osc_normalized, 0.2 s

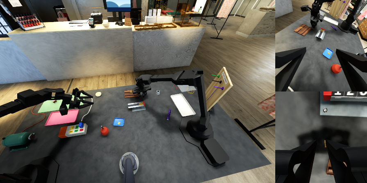R 433 -207 15, 2 -7 -100, 0 100 -7, 19. L 344 148 197, 0 -84 -54, -96 -16 24, 66. Camera -83 -22 668, 65 -19 -73, -27 -96 0

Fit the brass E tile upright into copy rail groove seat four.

[-0.024, -0.001, -0.001, 0.004, -0.001, 0.004, 0.40, 0.000, 0.000, 0.000, 0.000, 0.000, 0.000, -1.00]
